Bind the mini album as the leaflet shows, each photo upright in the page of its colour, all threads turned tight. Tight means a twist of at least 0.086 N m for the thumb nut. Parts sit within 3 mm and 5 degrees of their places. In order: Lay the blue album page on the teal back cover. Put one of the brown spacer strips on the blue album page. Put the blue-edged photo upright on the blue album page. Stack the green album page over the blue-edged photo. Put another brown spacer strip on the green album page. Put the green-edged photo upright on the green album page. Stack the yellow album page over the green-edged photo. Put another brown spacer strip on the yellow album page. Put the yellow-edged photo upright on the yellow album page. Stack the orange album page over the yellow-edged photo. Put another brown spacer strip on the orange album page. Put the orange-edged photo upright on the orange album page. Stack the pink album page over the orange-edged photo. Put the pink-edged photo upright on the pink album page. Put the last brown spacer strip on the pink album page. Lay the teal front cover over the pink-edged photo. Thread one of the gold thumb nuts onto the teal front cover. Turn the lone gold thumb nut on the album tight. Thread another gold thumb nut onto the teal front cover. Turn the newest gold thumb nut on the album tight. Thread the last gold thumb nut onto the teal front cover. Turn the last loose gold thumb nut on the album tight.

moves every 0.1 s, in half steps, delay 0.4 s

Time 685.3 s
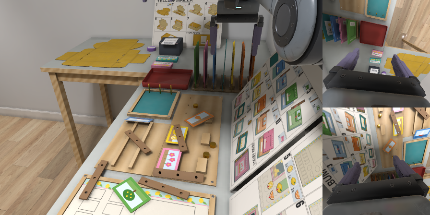C531 R546558408500600500403500525094e545518318 L497536503500600500403500525094e454507428

hold
B501502497
B503508491
B505517482
B508526472
B511533462
B514540454
B516546448
B518552442
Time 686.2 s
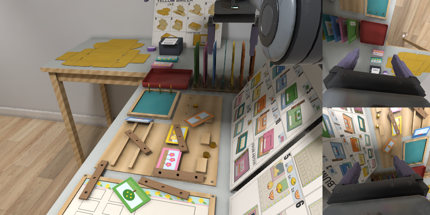C531 R542558408500600500405500531094e537518319 L499536506500600500405500531094e451507433

B520556436
B522559432
B524562428
B524564427
B524565426
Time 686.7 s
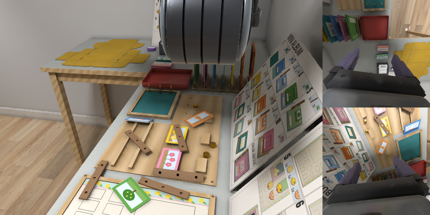C531 R529558411500600500413500549094e506518325 L506536516500600500413500549094e445507455

B524564426
B524562428
B522560431
B520557436
B519552441
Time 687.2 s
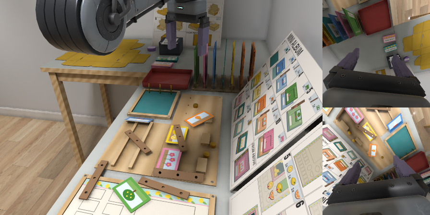C531 R513558420500600500430500571094e466518343 L520536527500600500430500571094e444507485

B517546447
B514540454
B511534462
B508526470
B506518479
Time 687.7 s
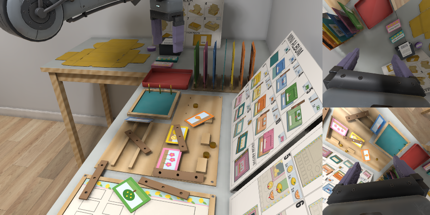C531 R502558431500600500449500586094e438518368 L534536533500600500449500586094e450507510

B503510489
hold
hold
hold
hold
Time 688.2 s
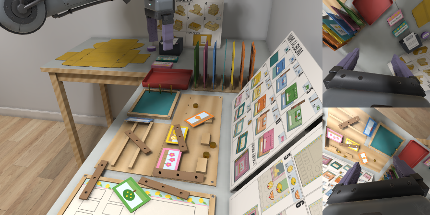C531 R498558436500600500458500591094e428518380 L540536534500600500458500591094e455507520

hold
hold
R508504510500484494460 L484502494504492493500
R517508518499464489460 L467502483508484485500
R521512522498450485460 L450508474507480480500
R527514527498442482460 L445510469506478476500
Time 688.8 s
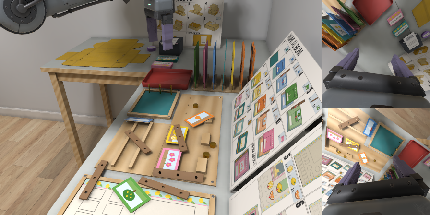C531 R498558436500600500457500591094e428518380 L540536534500600500458500591094e454507520

R527514530498440482460 L440516465503476473500
R526512528495440482460 L440520465501476472500
R526512528492440482464 L444526463499478472500
R527510527492440482500 L446530462497480470500
R528508525492440482500 L448536462497480470500
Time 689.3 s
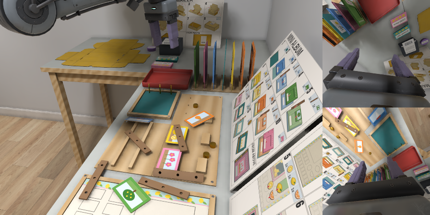C531 R504562443516599502419512557054e437519374 L526539526522597508440507579094e433519520

R528506525491438484500 L448540462494482473500
R528504525491438484500 L453544463492484474500
R527502524489440485500 L454546461490486472500
R527502521488440484500 L456550463487488475500
R528500523489440485500 L457554467485490478500
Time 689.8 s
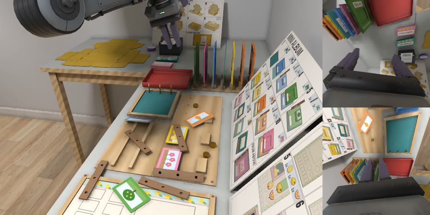C531 R511564450529595506404529507018e454518367 L512547516543589512430525568094e405523533

R529498518488440486500 L458558463481492480500e460484526
R525500520488440486500 L459560465478494483500e448490504
R527498521486440485500 L463560469472496486500e440492495
R529496518486440485500 L469560469467500492500e446488500
R528498523488438486500 L472554477464504498500e464486510
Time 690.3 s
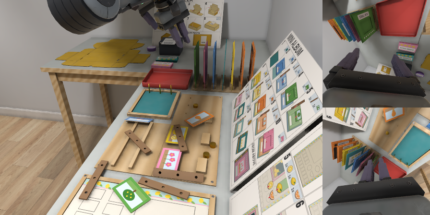C531 R519564456537592515422540451018e469515364 L500561506562578507432549555094e393515552

R529498521487438488500 L481548483463506502500
R531498522487440488500 L487542488464508508500
R530500527487440488500 L487536491464508510500
R531500525488440486500 L491530495467508513500
R531502525488438486500 L491528498467510516500
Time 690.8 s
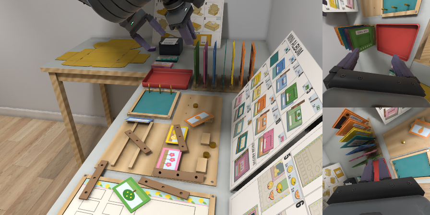C531 R527564462537589527475537411018e486509363 L492578498566573481435568535094e381512553

R534504528487438488500 L494524497467510519500
R533504532488440489500 L494522500467508519500
R532506534489440488500 L497520500468508520500
R533508532488438486500 L497518500470508521500
R535508536488438486500 L499516501471508523500
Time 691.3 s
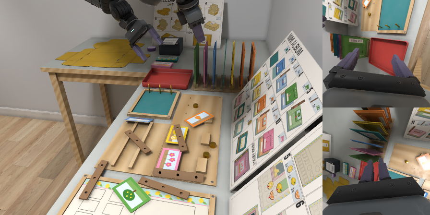C531 R536564470529589536534525409018e500503367 L489586497553570453427567518094e385511557

R535510539491438486500 L497516503473508524500
R533514538491438486500 L497514503473508524500
R535512536491440486500 L497514503473508524500
R530510532492448488500 L499512504477508522500
R523510526494458492500 L499508501484506518500
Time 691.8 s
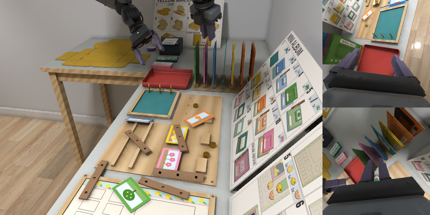C531 R544567479519589540578511438018e512498377 L488590497537564433417555507094e397512558

R512506514497476495500 L497504500491502510500
R504502504 L499502501
R499502499500500500500
R500500500
hold
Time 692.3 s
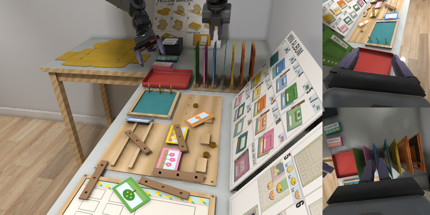C531 R551569487510591541597500476018e519494388 L488593498523555420409540502094e410513557

hold
R500522500
R501544499499502499500
R499552499
R501542499e485518508
R501524499e489512503
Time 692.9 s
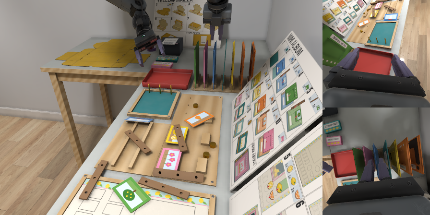C531 R551573486511591541597500476018e519495389 L488593498523555420409540502094e410513557

hold
R501500501
R501500499500500500482
R500500500
hold
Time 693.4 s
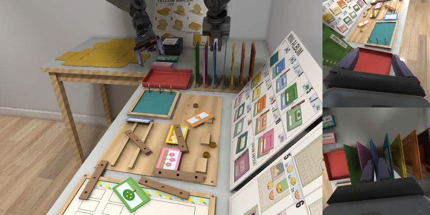C531 R551580486511591541597499475018e516498390 L487593498523555420409540502094e410513557

hold
hold
hold
hold
hold
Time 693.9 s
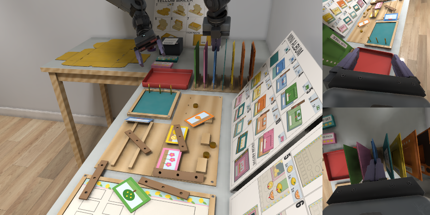C531 R551580486511591541597499475005e516498391 L488593498523555420409540502094e410513557

R500478497501500499500
R497458489504500498500
R489460458511500497500
R480474423521500495500
R472482405527500494500
R474484404528500493500
R474484407528500493500
R474484404528500493500
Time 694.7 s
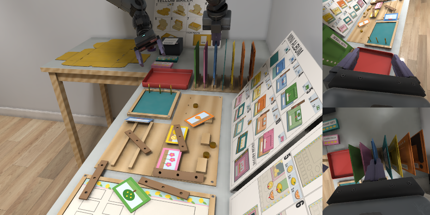C531 R550573480513588546597499475005e514495375 L488593498523555420409540502094e411513557

R474484404528500493500
R474484404528500493500
R470486411529502494500
R465490423530506500500
R462498455528514511500
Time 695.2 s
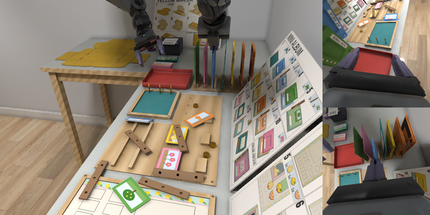C531 R542568451519570569597499474005e500483344 L487593498523555420409540502094e411513557

R461506486524520519500
R459510504522520523500
R459512504521520524500
R462512501520520523500
R462512503520520523500
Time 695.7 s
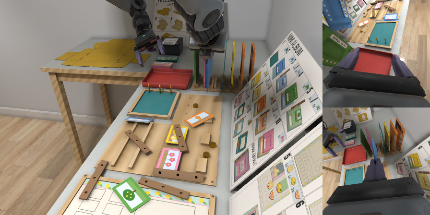C531 R534566435522553582594509468005e491473332 L488593498523555420409540502094e411513557

R462514503522520523500
R460514502522520523500
R462514501520520523500
R465516500520520523500
R462518501522520523500
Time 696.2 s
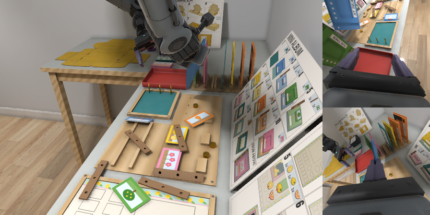C531 R522569436529541587580540455005e484479332 L488593498523555420409540502094e411513557

R460518502522520523500
R462520501520520523500
R462522501520520523500
R462524501520520523500
R462524501521520522500
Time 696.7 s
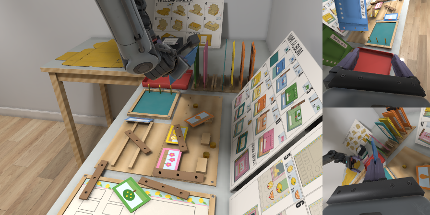C531 R512573436536532588561563452005e474488334 L488593498523555420409540502094e411513557

R463524499521520522500
R463526499521520524500
R462528501521520524500
R462530501520520523500
R463530499520520523500
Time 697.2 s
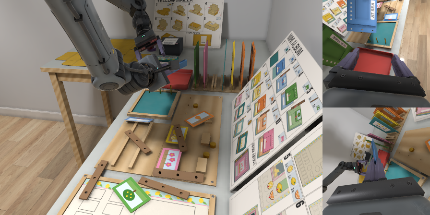C531 R502580436547524585536583457005e460497338 L488593498523555420409540502094e411513557

R463530499520520523500
R466532499519520520500
R469534499517516518500
R482530500509510511500
R494526500503504505500
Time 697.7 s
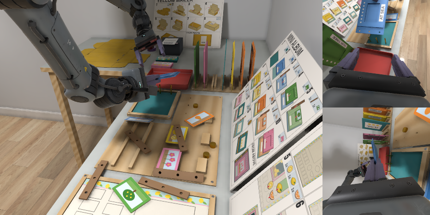C531 R492587435557520579509595470005e445504346 L487593498523555420409540502094e411513557

R501520501
R500514500
R500510500
hold
hold
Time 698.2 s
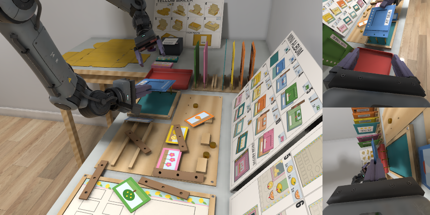C531 R486596435563519575495598480005e438509354 L488593498523555420409540502094e411513557

hold
hold
R500502500
hold
R500500500501500499500
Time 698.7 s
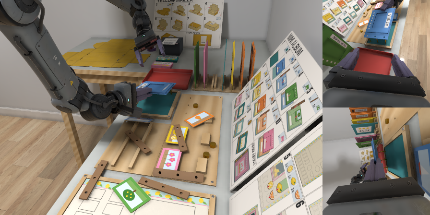C531 R486597435563519575495598480005e438510355 L487593498523555420409540502094e410513557

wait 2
R500500500
R500502500
R499504501501498501500
R499506501503498500500
R500508500
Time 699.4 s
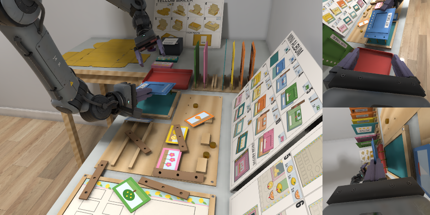C531 R486598435563518575495598480005e437510356 L488593498523555420409540502094e410513557

R500510500
R500508500
R500506500
R500504500
hold
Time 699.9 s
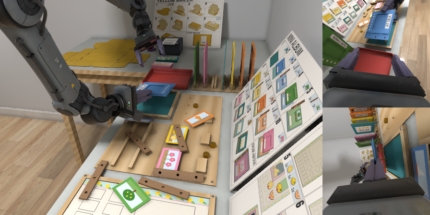C531 R486600435563517576496598481005e438511358 L488593498523555420409540502094e410513557

hold
hold
R500508503493500502500
R500516506486500504500
R500518506485500505500
R500518503485500505510
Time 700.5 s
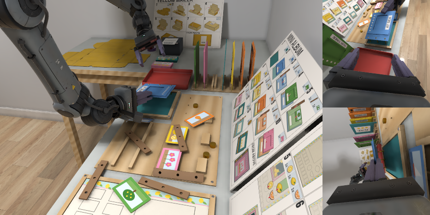C531 R486600435563518576496598481005e437512359 L488593498523555420409540502094e410513557

R501510501490500502509
hold
hold
hold
hold
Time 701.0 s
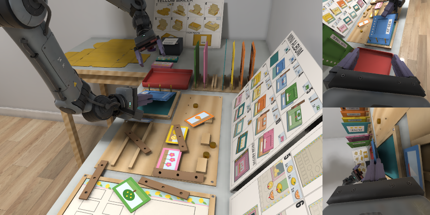C531 R486605436562529573493595469005e439511357 L488593498523555420409540502094e410513557

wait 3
R495502488
R492500474
R489496461499500501500
R492490455500502503518
R500474449496508510500
